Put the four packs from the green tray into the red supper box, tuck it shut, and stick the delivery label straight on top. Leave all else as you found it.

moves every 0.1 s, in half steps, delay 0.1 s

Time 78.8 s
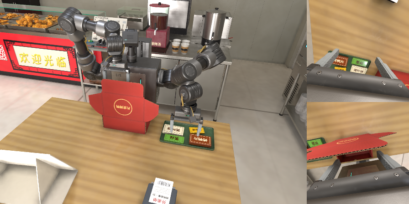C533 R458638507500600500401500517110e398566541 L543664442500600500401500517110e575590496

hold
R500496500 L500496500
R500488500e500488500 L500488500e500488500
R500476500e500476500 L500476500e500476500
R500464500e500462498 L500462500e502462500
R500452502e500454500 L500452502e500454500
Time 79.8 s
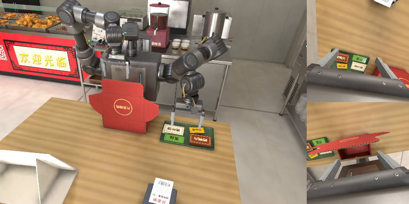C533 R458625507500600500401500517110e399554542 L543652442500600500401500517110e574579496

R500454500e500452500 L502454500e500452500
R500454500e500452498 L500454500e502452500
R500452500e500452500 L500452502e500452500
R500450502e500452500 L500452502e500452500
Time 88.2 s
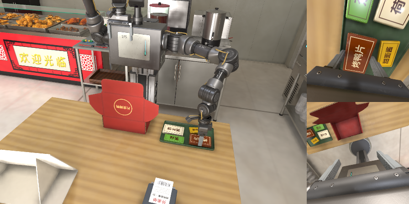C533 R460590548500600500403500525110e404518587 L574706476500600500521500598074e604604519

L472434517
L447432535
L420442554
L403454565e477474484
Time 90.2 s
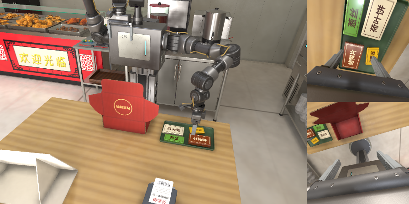C533 R460590548500600500403500525110e403518587 L566692481500600500521500598083e605598520

L529506479
L511502492
hold
hold
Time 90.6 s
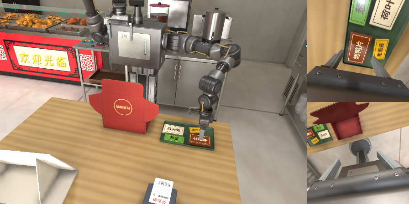C533 R460590548500600500403500525110e403517587 L573693476500600500521500598083e605599520

L500498500500498500500
hold
hold
L498518500
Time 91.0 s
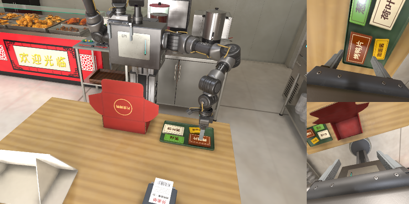C533 R460590548500600500403500525110e403517587 L573693476500600500520500598083e605599521

L498538500
L498550502
L500550500
L500540500
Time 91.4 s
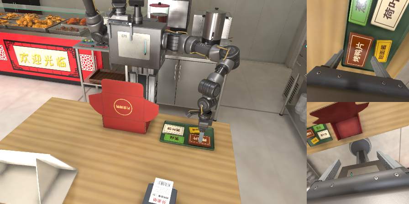C533 R460590548500600500403500525110e403517587 L573699476500600500520500598083e604601519

L500530500
L498516500
L498510502
L499504504
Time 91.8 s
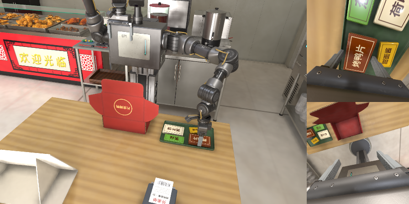C533 R460590548500600500403500525110e403517587 L573705476500600500520500598083e603605518

L501500508
L502500510
L501500508
L501504504
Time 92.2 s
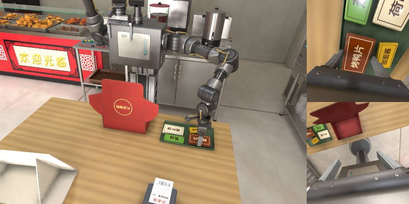C533 R460590548500600500403500525110e403517587 L573706477500600500520500598083e604605519

L500506502
L500508500
L500506500
hold
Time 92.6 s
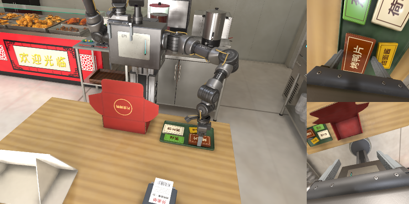C533 R460590548500600500403500525110e403517587 L573707477500600500520500598083e604605519

hold
L500500500500500500479
hold
hold
hold
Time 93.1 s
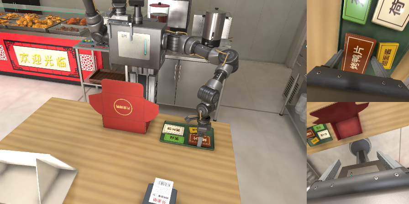C533 R460590548500600500403500525110e403517587 L573707477500600500520500598080e604606519

hold
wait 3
L500478502
L497454505
L474434516e508464509
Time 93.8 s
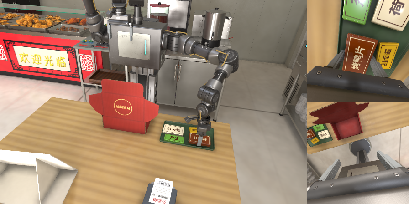C533 R460590548500600500403500525110e403517587 L573707478500600500520500598074e604605519

L447432533
L419440550
L402450559
L393460566
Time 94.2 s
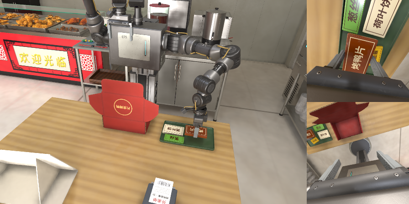C533 R460590548500600500403500525110e404518588 L565695483500600499520501598074e605599520

L391464567e451476463
L391464567e442470459
L388464567
L385470562
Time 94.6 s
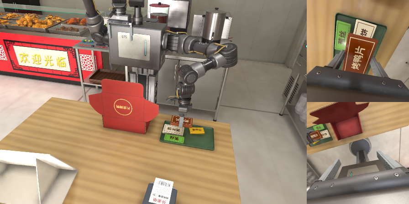C533 R460590548500600500403500525110e404518587 L545687495500600499520501598074e597595514

L379476555e387462444
L375484543e371462444
L374490535e364470452
L369496532e364488460
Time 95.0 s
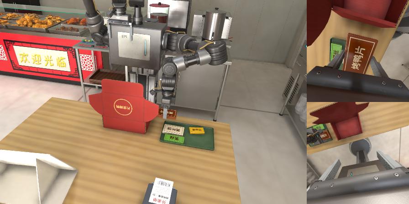C533 R460590548500600500403500525110e404518587 L523683505500600500520500598074e578588504

L371498530
L371498530
L371496530
L373496527
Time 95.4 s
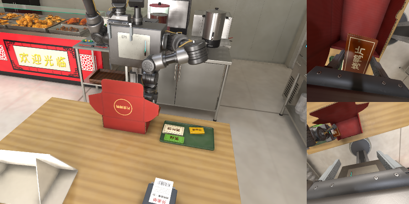C533 R460590548500600500403500525110e404518588 L499682511500600500520500598074e552587498

L377496527e371498505
L394498524
L418498518
L455500511
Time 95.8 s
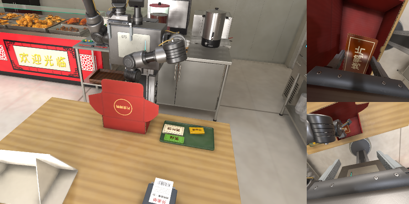C533 R460590548500600500403500525110e404518587 L476682516500600500520500598074e528587498

hold
hold
L502498500
hold
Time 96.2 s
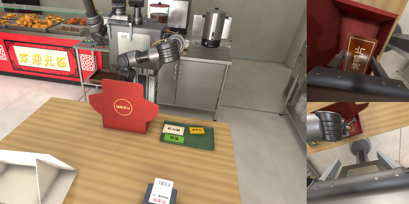C533 R460590548500600500403500525110e403518587 L470682518500600500520500598074e522588499

L500510500
L500530500
L500558500
L500580500
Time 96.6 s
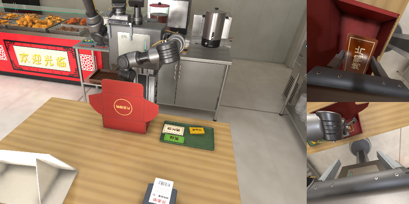C533 R460590548500600500403500525110e403518587 L470684517500600500520500598074e522589499

L500590500
L500584500e486558500
L502566500e490544502
L502546500e496534501
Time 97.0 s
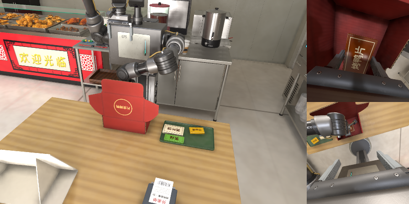C533 R460590548500600500403500525110e403518587 L470700517500600500520500598074e520602498

L500528500
L500516500
L500508500500500500511
hold
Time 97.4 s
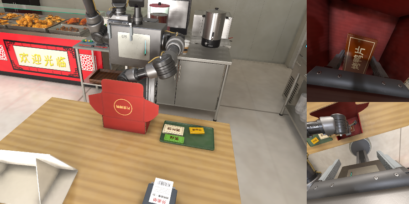C533 R460590548500600500403500525110e403518587 L470707517500600500520500598074e519607498

hold
hold
L500500500
hold
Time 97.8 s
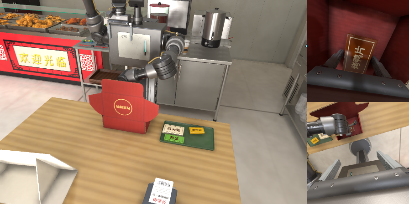C533 R460590548500600500403500525110e403518587 L470707517500600500520500598085e519607498

hold
L500474502
L500444502
L502406500
L510388498
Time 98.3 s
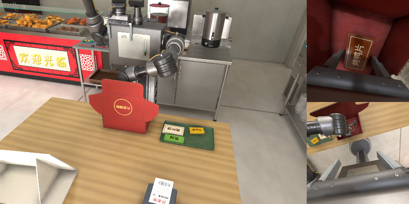C533 R460590548500600500403500525110e403518587 L470701517500600500520500598085e520604498

L543394491e555414499
L582420482e589428497
L619456474e623456496
L639484469e644484498
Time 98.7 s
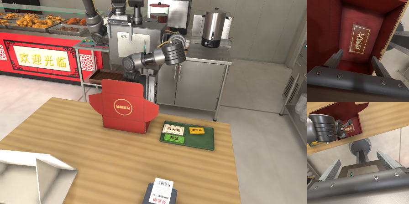C533 R460590548500600500403500525110e403518587 L480683515500600500520500598085e529589498

L647502468e651500507
L647508468e653504519
L640516467500502498500
L636524463500502498497
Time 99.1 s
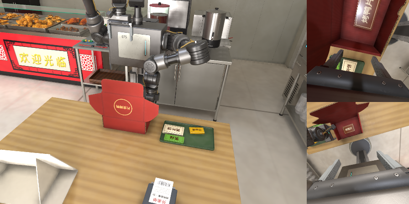C533 R460590548500600500403500525110e403518587 L507683509499600500520500598085e558587499

L631540456500502500500
L622552453500502500500
L601552459500504500500e585534537
L572542468
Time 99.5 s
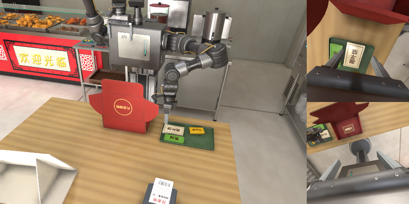C533 R460590548500600500403500525110e404518588 L531691501500600501522499597082e583593506

L537522482498502498500
hold
hold
hold
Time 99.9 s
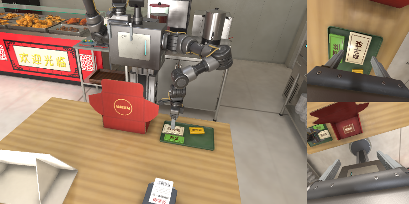C533 R460590548500600500403500525110e403518587 L538695498500600500524500597082e590597509

L500500500
L500510500
L500528500
L498544500
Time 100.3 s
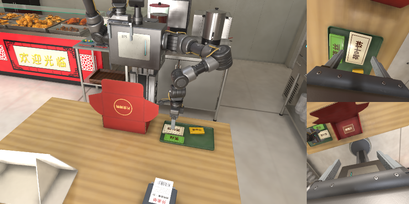C533 R460590548500600500403500525110e403518587 L538696498500600500523500597082e590597509

L500552498
L500546498
L500536500
L500522500
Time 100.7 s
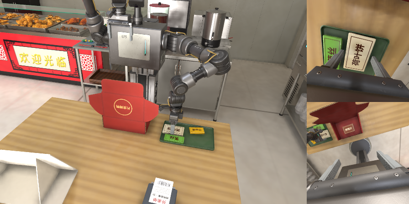C533 R460590548500600500403500525110e403518587 L538705497500600500523500597082e589603508

L500518502
L500518502504500499480
hold
hold
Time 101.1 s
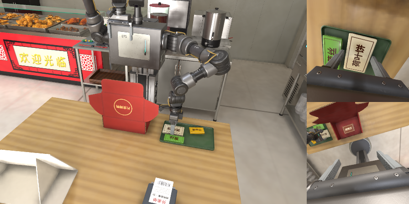C533 R460590549500600500403500525110e403518587 L538705497500600497523503597073e589604508

hold
hold
hold
hold
hold
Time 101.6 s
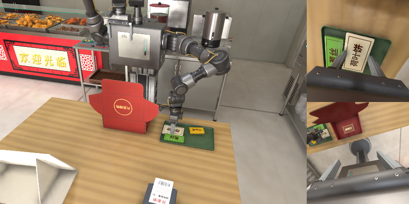C533 R460590549500600500403500525110e403518587 L538705497500600497523503597064e589604508

L501510504
L501504504
L501502506
L504502510
L505504517
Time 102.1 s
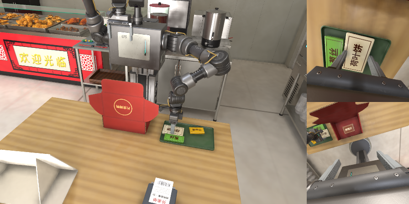C533 R460590548500600500403500525110e403518587 L538705497500600498523502597064e589604508

L506504521
L508504521
L507504517
L504504513
